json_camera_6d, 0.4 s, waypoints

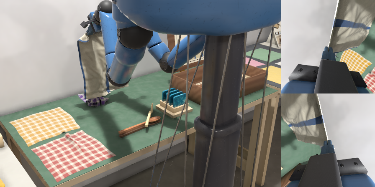R -122 -349 1803, -44 32 84, -38 -91 14, 2. L -252 -308 1718, -45 32 84, 38 91 -14, 3. Base. Camera 1678, -1 -91 -42
{"right": {"position": [-0.122, -0.349, 1.803], "rotation": [-0.812, 0.256, -0.524, -0.382, -0.913, 0.145], "gripper": 0.002}, "left": {"position": [-0.252, -0.308, 1.718], "rotation": [0.809, -0.257, 0.529, 0.382, 0.914, -0.140], "gripper": 0.003}, "base": [0.000, 0.000, 0.000]}

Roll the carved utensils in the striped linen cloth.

{"right": {"position": [-0.156, -0.366, 1.845], "rotation": [-0.812, 0.259, -0.524, -0.373, -0.919, 0.124], "gripper": 0.003}, "left": {"position": [-0.286, -0.326, 1.761], "rotation": [0.809, -0.255, 0.530, 0.372, 0.920, -0.126], "gripper": 0.003}, "base": [0.000, 0.000, 0.000]}
